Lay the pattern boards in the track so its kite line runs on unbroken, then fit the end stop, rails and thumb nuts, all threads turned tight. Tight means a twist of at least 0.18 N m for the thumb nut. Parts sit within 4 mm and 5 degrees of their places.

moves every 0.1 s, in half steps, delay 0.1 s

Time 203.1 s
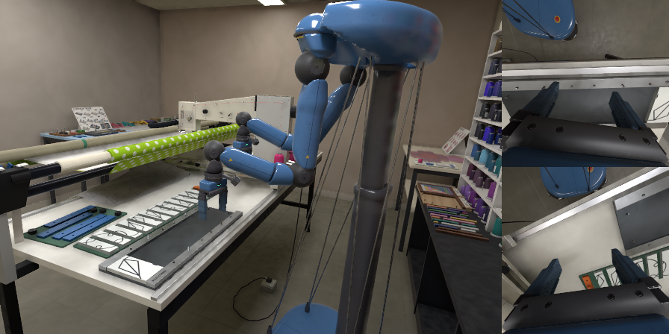C514 R492593614500600500443500418094e567560608 L470611509500600500443500418094e548571517

hold
B502504499
B509515497
B517528494
B523539492
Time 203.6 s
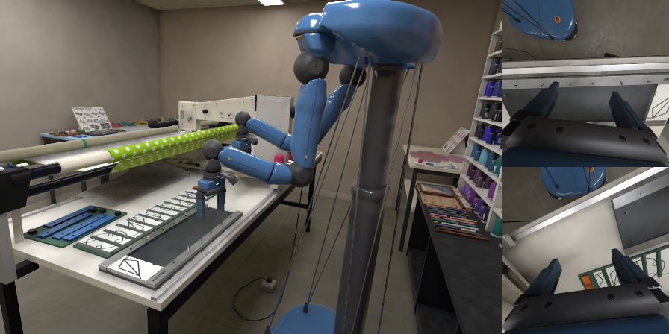C514 R489593613499600500442499418094e565560607 L467610509499600499442499418094e545571516

B527546491
B528547491
B525541492
R505498503 B519531494
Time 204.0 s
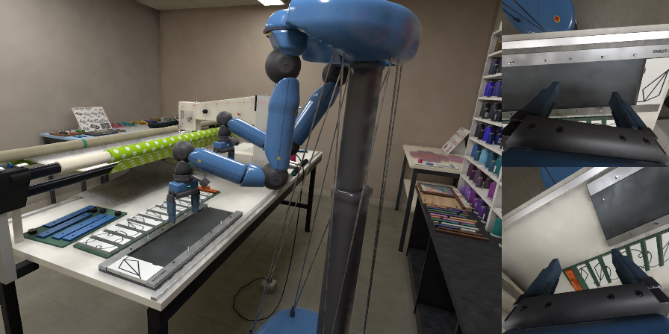C514 R467594606500600500440500420094e546560599 L442612502500600500440500420094e524571508

B511519496
hold
hold
hold
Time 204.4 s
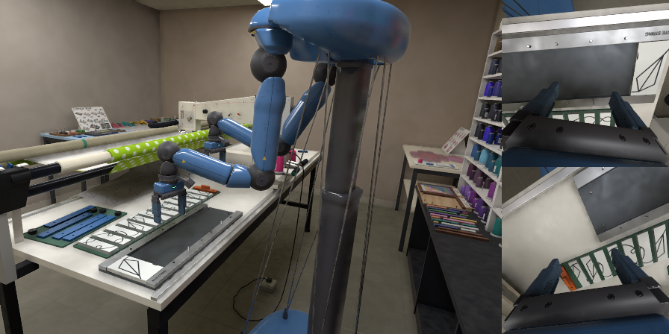C514 R461593604500600500439500420094e537560595 L436611500500600500439500420094e514571504

hold
hold
hold
hold
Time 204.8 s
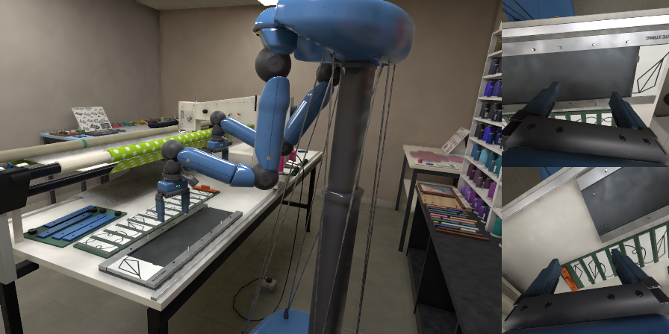C514 R462593604500600500439500420094e537560595 L436611501500600500439500420094e514571504

hold
hold
hold
R502502501 L502500501
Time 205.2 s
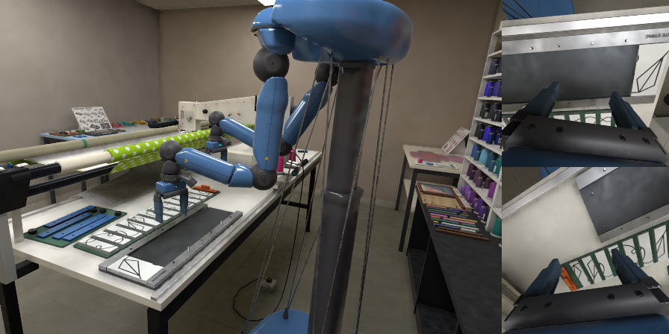C514 R462593604500600500440500420094e537560595 L436611500500600500439500420094e514571504

R498514499e500514500 L498514499e500514500
R496530498e500530500 L496532498e500532500
R498542499e500540500 L498544499e500540500
R500546500e502542501 L500546500e502540501
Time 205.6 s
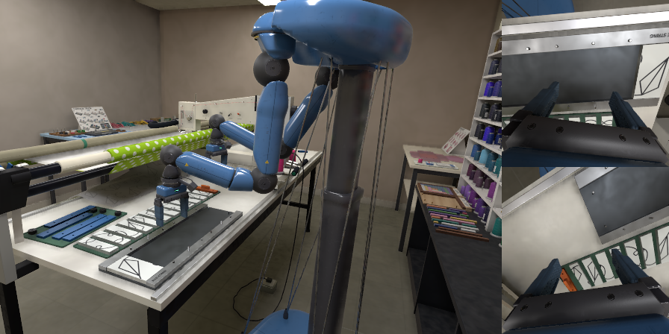C514 R461598604500600500439500420094e537563595 L436616500500600500439500420094e514574504

R502544501e502542501 L502544501e502540501
R502534501e500540500 L502534501e500540500
R502518501e497528501 L502518501e498530499
R500504500
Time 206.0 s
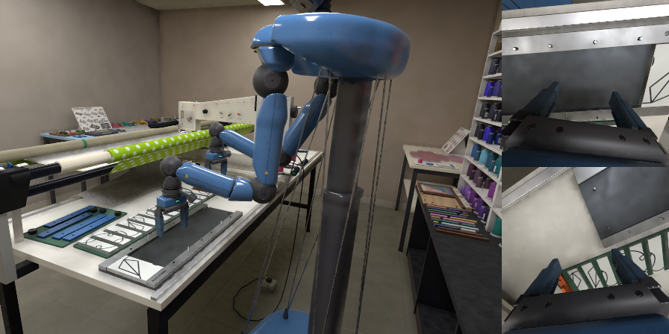C514 R462607604500600500440500420094e537572595 L436625500500600500439500420094e514583504

hold
hold
hold
L476500495500498500460
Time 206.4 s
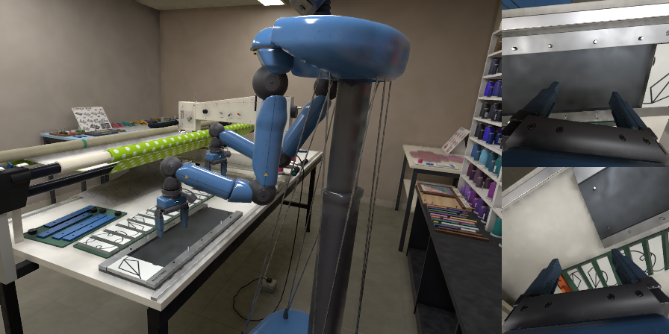C514 R462607604500600500440500420094e537574595 L436625500500600500439500420094e514584504

L446500493500494500460
L408502488500490500460
L381504486500488500500
L371502484500486500467
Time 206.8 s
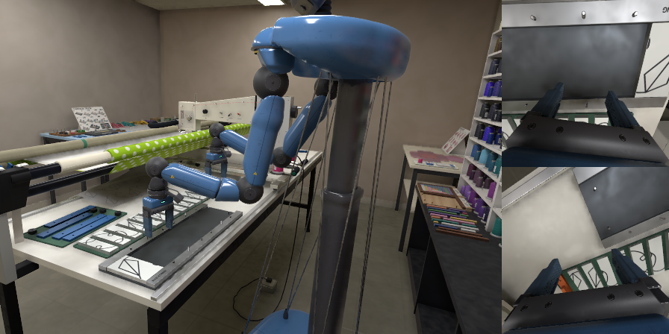C514 R462607604500600500439500420094e537574595 L417625498500600500445500417064e495582503

L369502483500484500500
L369502483499484502500
L372500485499486502500
L385504486501488503500
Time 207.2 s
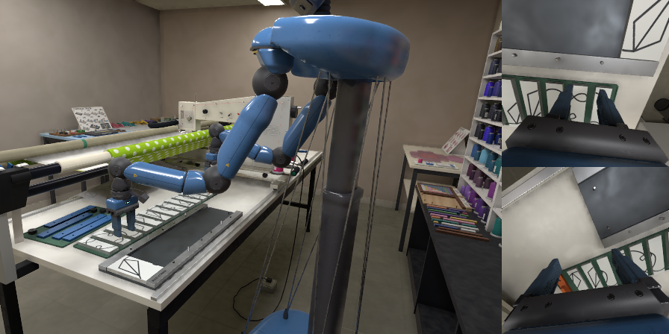C514 R461607604500600500440500420094e537574595 L392626495501600500454500411046e474575502

L400512487501490503500
L432522490499492502500
L462530496
L485526500
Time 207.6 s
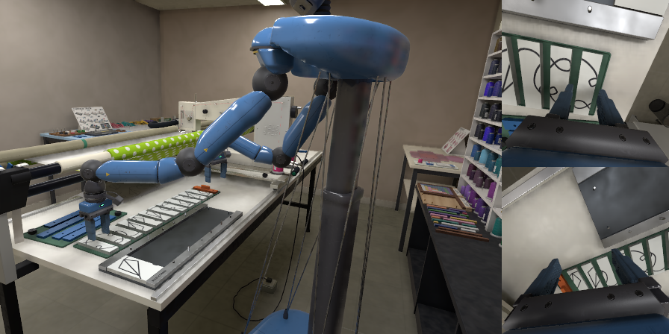C514 R461607604500600500440500420094e537574595 L373630493501600500460500408046e453560499

L496514500
hold
hold
hold
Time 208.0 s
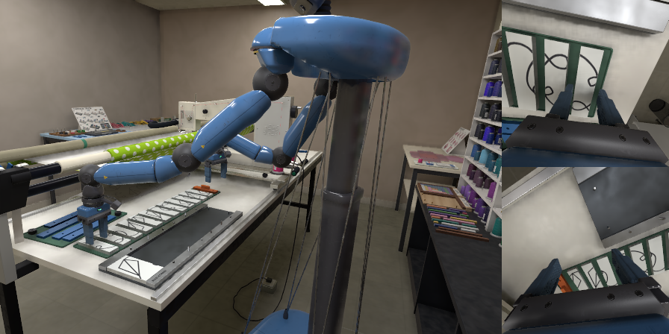C514 R462607604500600500440500420094e537574595 L372633493500600500460500408046e449557499

L502512501500498500500
L504522500
L502520501
L500514500
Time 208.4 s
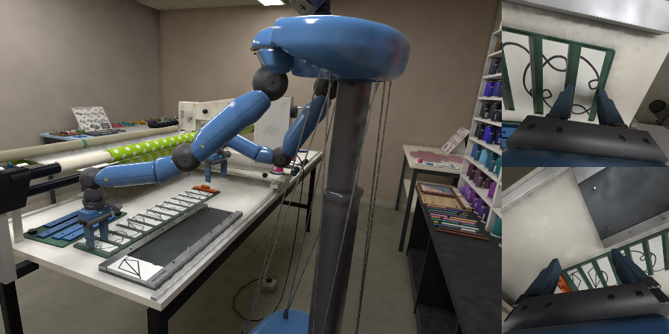C514 R462607604500600500440500420094e537574595 L372636493500600500461500408046e449556499

L500512500
L502512501
hold
hold
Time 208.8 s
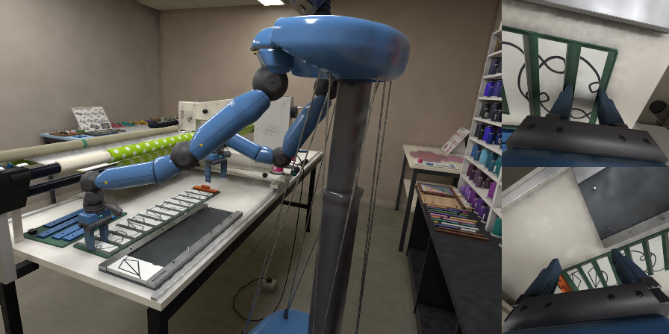C514 R462607604500600500439500420094e537574595 L372639493500600500461500408046e448555499

L501500498502498501485
hold
L500500500500500500500
hold
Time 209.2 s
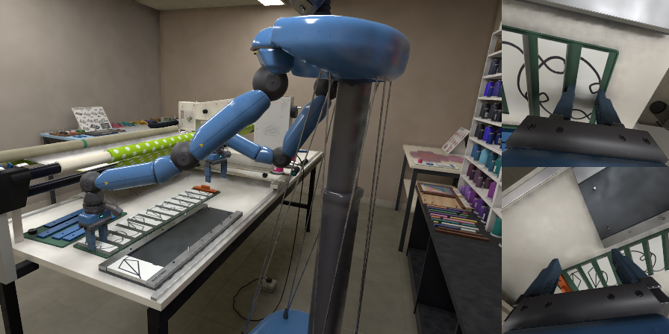C514 R462607604500600500440500420094e537574595 L372639493500600500462500408038e448555499

hold
hold
L500480500
L503458499500496500500
L513440495500478500500
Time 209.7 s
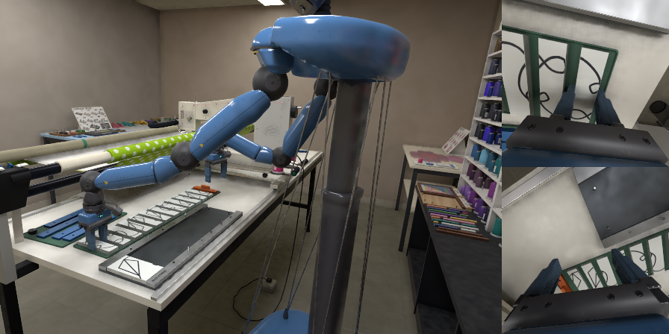C514 R462607604500600500440500420094e537574595 L372637493500600500461500408038e449556499

L528434491500456500500
L542458486500430500500
L552486482501412498500
L556500480501406498500
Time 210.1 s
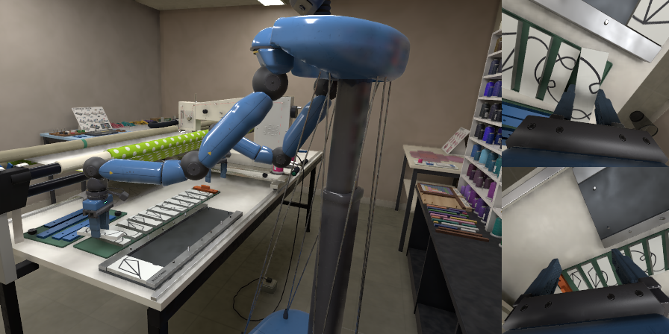C514 R462607604500600500439500420094e537574595 L378626491499600500493500400038e458564499

L555502481500404500500
L557502482500404500500
L557502482501406498500
L555502481501406498500
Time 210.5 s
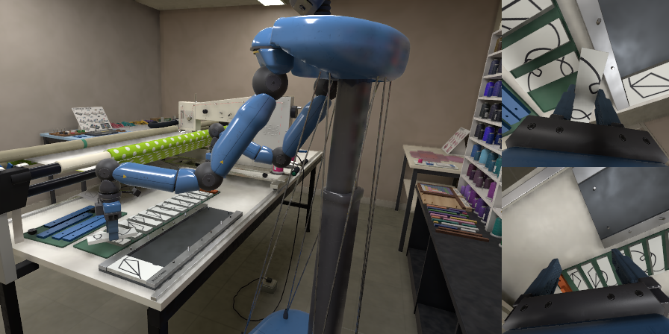C514 R461607604500600500440500420094e537574595 L392626487499600500569501427038e472574498

L555500481500404500500
L557502482500404500500
L555502481500406500500
L555500481499406497500
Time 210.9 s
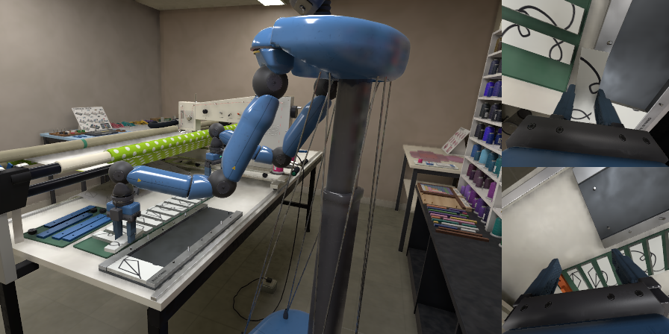C514 R462607604500600500440500420094e537574595 L402626483499600500599501483038e481578498

L555500481501404498500
L555502481500404500500
L555502481500406500500
L550500483498416499500
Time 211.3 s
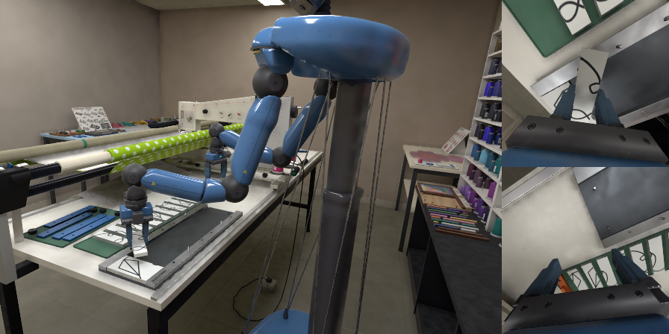C514 R462607604500600500440500420094e537574595 L416627478500600500579500561038e494582499

L541500488498430499500
L528504491500450500500
L519506493500468500500
L508508497500482500500
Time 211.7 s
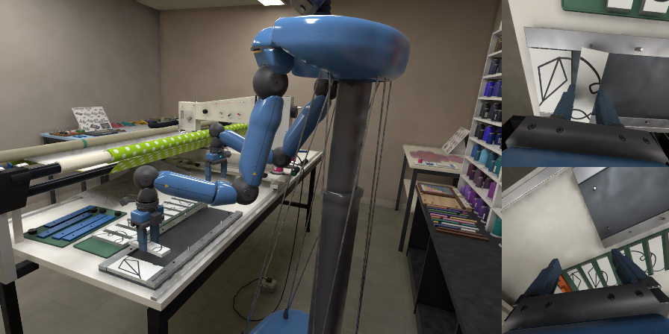C514 R462607604500600500439500420094e537574595 L424627476500600500545500589038e499583499

L503506499
hold
hold
hold
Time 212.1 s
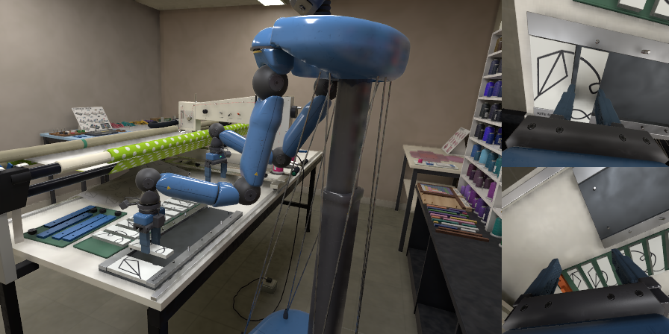C514 R462607604500600500439500420094e537574595 L425629475500600500538500592038e500583500

L501502503
L501504503500498500500
L499506502
L499510502
L500514500
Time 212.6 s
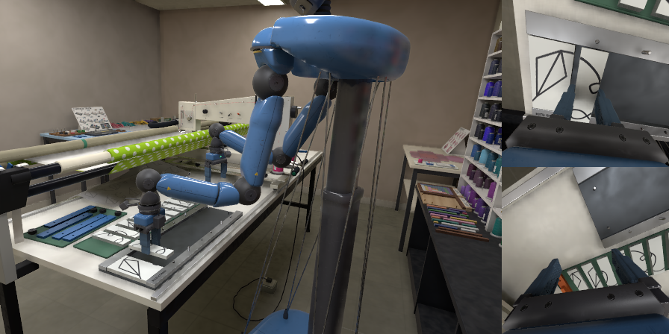C514 R462607604500600500440500420094e537574595 L425630476500600500537500593038e500583500

L500518500
L502518501
L502518501
L500520500
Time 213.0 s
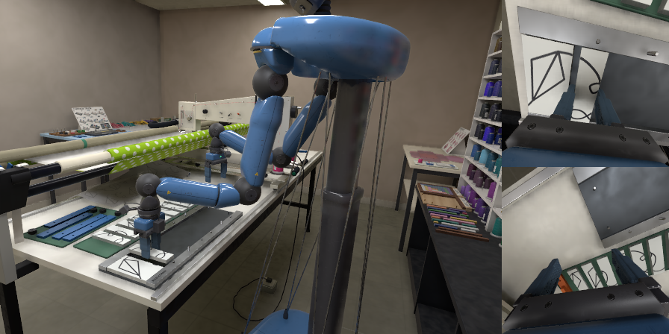C514 R462607604500600500440500420094e537574595 L425634476500600500537500593038e501583500

L500518500
L500510500
hold
hold
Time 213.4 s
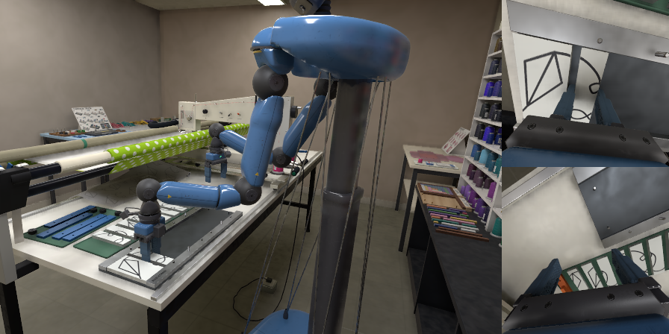C514 R462607604500600500440500420094e537574595 L425637476500600500537500593038e501583500

L500500500500500500510
L500500500500500500504
L500490500
L501472498
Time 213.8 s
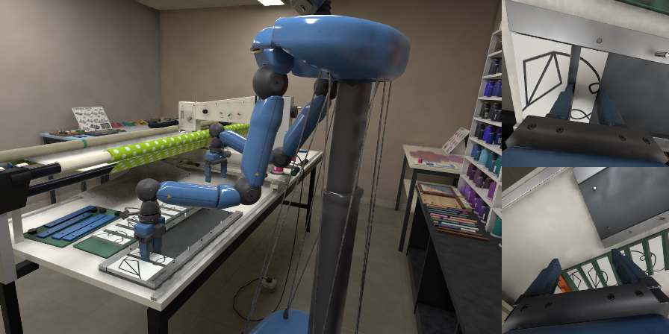C514 R462607604500600500439500420094e537574595 L425637476500600500537500593048e501583500

L486456511
L460450539
L439462564500502500504
L425482580
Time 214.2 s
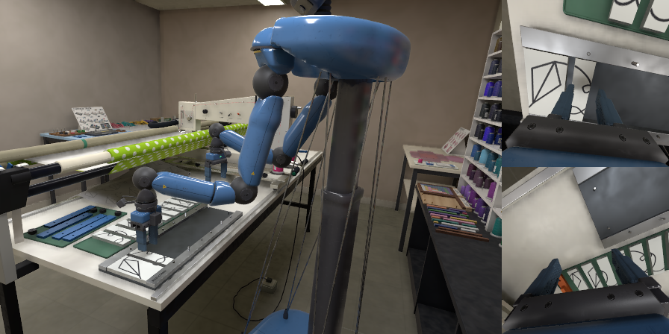C514 R462607604500600500440500420094e537574595 L419628482500600500537500593042e497583500

L418496587
L415500588
L418498587
L418498587502502501500
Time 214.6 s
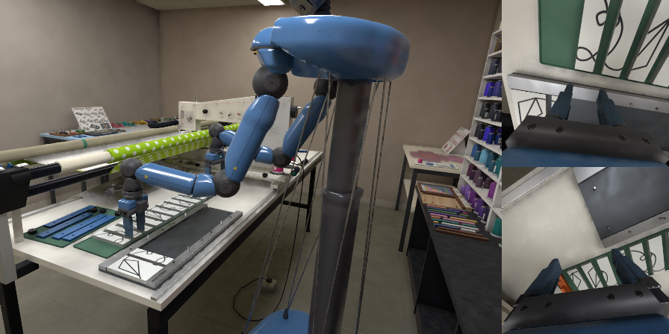C514 R461607604500600500440500420094e537574595 L401627501501600499538500592046e482578503

L425504580
L436514567
L453524549
L476530524
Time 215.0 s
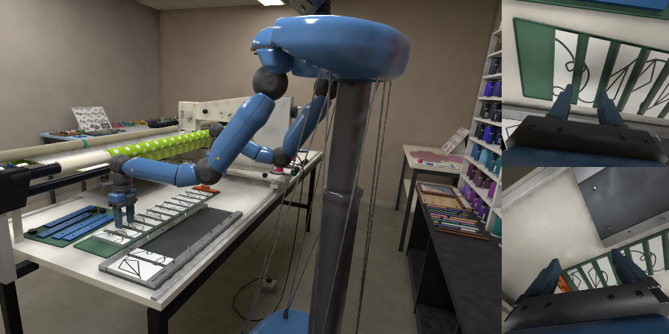C514 R462607604500600500440500420094e537574595 L385630519501600500539500592046e464569510

L492528507
L500516500
L501506498
hold
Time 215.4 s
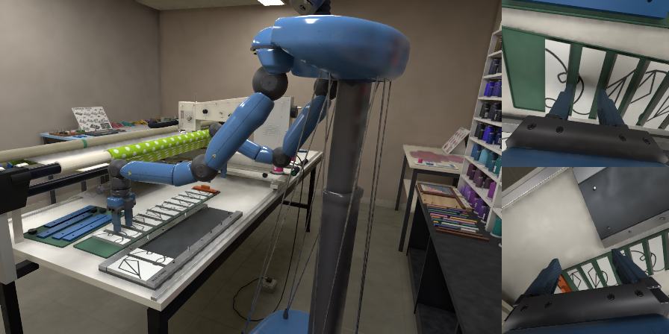C514 R462607604500600500440500420094e537574595 L384634520500600500539500592046e462568511

L500500500
hold
hold
hold
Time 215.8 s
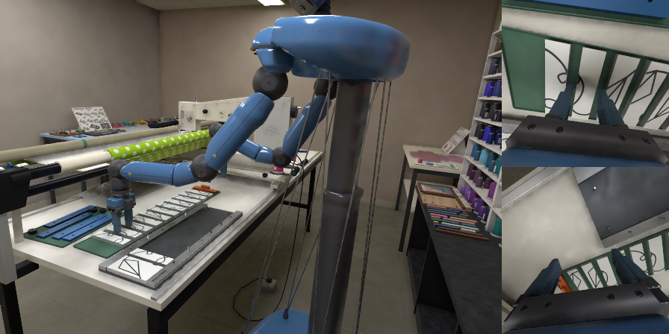C514 R462607604500600500439500420094e537574595 L384634520500600500539500592046e463568511

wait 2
L502508501
L501518503
L501520503
L500516500
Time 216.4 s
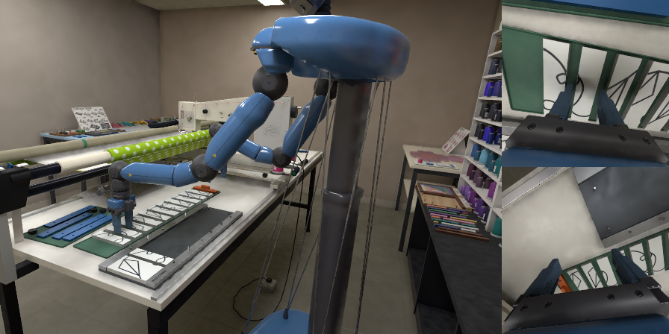C514 R462607604500600500440500420094e537574595 L384637520500600500539500592046e462568511

hold
L500502500
L500500500500500500485
hold
hold
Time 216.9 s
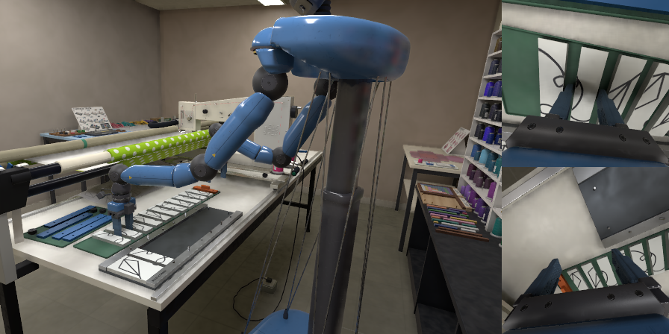C514 R462607604500600500440500420094e537574595 L384639520500600500539500592046e462567511

L500500500
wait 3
L500500500500500500492
hold
hold
L500480500
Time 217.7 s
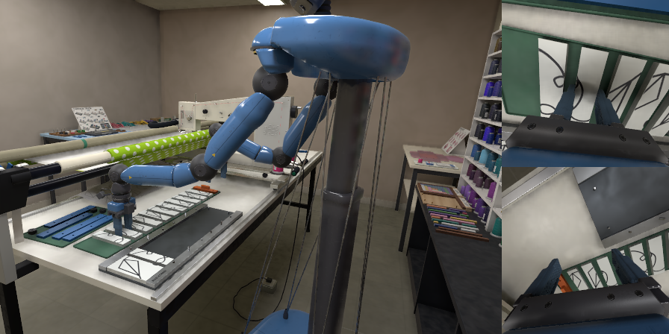C514 R462607604500600500440500420094e537574595 L384639520500600500539500592038e462567511

L503460497
L520440485
L545434470
L571458451
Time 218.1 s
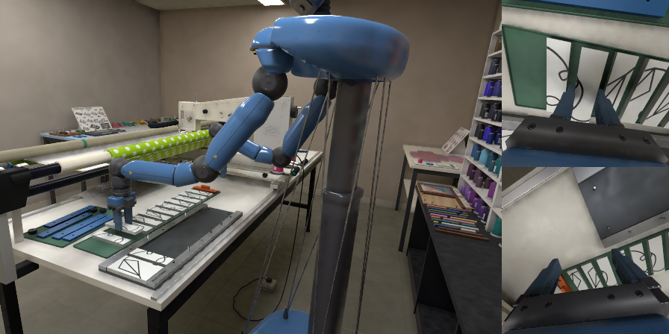C514 R461607604500600500439500420094e537574595 L385631519500600500539500592038e465569510

L593488437
L601502430
L601504430
L603506431498498499500
